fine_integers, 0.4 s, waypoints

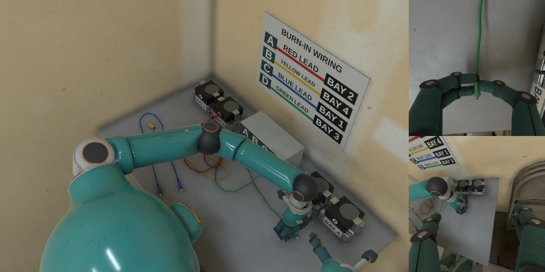R 358 -314 302, 63 38 -68, 25 -92 -28, 126, tips 0 -75 146, 12 74 147, -12 74 147. L 463 -114 26, 1 0 -100, 99 -13 1, 4, tips 0 12 128, 12 -9 130, -12 -10 130. Base. Camera -119 -468 1148, 40 55 -74, 81 -59 0
35839,-31393,30154,-25784,-1904,-10121,12610,0,-7496,14555,1152,7376,14669,-1151,7376,14669,46288,-11360,2648,23572,20604,125,412,0,1184,12806,1151,-868,12990,-1152,-1007,12982,0,0,0

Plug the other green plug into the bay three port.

35851,-31380,30124,-25790,-1901,-10111,12610,0,-7487,14560,1151,7360,14675,-1151,7360,14675,46799,-10532,7757,17774,24710,-1636,0,0,30,12100,1152,209,12454,-1152,54,12427,-3,0,0
